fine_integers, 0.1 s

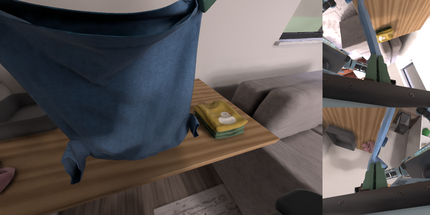R 425 -136 1192, 7 71 -70, -85 -33 -42, 2. L 428 135 1194, 8 -71 -70, 85 -31 42, 2. Base. Head -16 38. Camera 243 -23 1164, 76 -21 -62, -27 -96 0
42453,-13558,119243,-20638,11921,4139,248,42765,13466,119391,20565,12108,-4010,218,0,0,0,-2748,6684

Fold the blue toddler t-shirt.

42607,-13750,117716,-20595,12194,4396,107,42975,13726,117803,20479,12360,-4278,82,7,-6,0,-2748,6685
